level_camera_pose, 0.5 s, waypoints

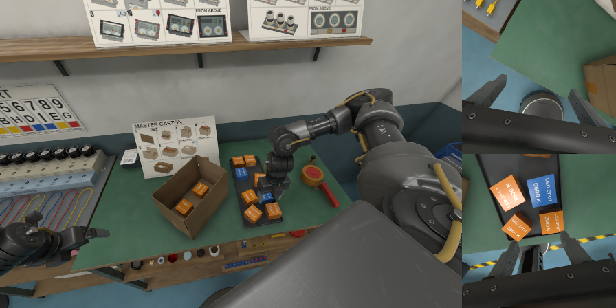R 159 624 362, -1 100 -7, 97 2 23, 72. L -447 559 167, -6 94 32, 88 -10 46, 110. Base. Head -29 45. Camera 761, 0 71 70, 100 0 0
R540656340499600493597502523072 L388640292494594532588490546110 B500500500 E500500

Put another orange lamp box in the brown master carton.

R548670340501600492598500519072 L388640292494595532588490546110
